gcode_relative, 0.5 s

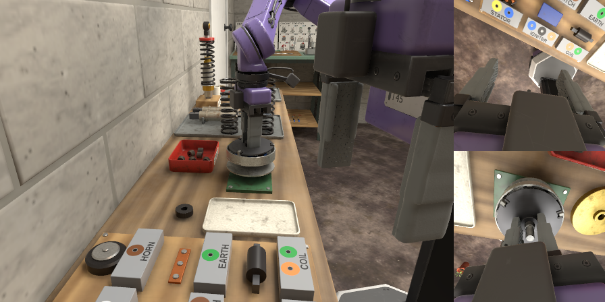R 418 -143 96, 0 -1 -100, 13 -99 1, 26. L 451 329 241, 0 0 -100, 0 -100 -1, 94. Base. Camera 592 517 352, -16 -91 -38, -98 18 -1

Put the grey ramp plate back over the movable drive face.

T1 G91 G1 X1.2 Y-0.2 Z0.1 A0.0 B0.0 C0.0 S38.5
